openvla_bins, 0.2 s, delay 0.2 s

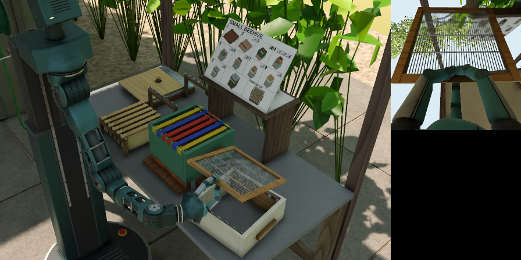R 72 179 1544, 67 -66 34, -72 -68 9, 4, tips 0 -5 151, 5 3 149, -18 10 155. Base. Camera 1360, 1 -80 -61

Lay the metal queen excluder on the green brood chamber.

127 120 143 130 140 128 73 128 128 128 128 128 128 128 128 128 128 128 128
